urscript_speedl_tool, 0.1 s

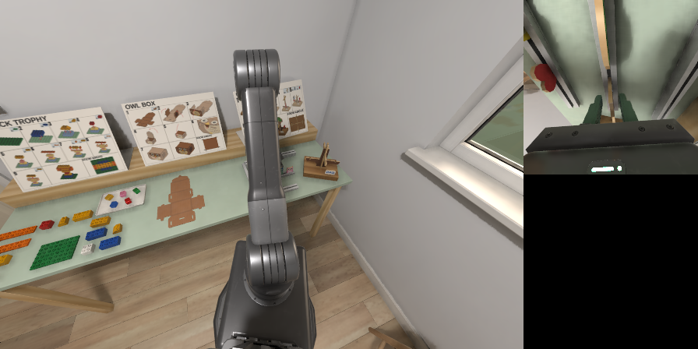R 93 659 645, 36 92 13, -33 0 94, 30. Base. Camera 711, 0 73 68, 100 0 0

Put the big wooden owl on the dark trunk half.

speedl(in_tool([0.000, 0.000, 0.000, 0.00, 0.00, 0.00]), a=5)
rq_move(254)
set_base([0.000, 0.000, 0.00])
